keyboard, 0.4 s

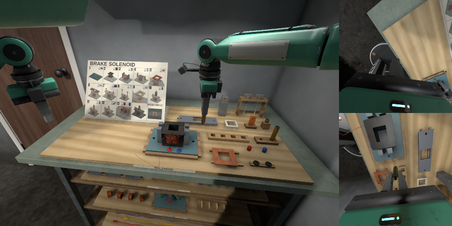R 131 281 505, 0 100 0, 13 0 99, 15. L -401 271 432, 0 100 1, 75 -1 66, 0. Base. Camera 448, 0 50 86, 100 0 0

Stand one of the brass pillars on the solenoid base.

R> a90 r20 x15
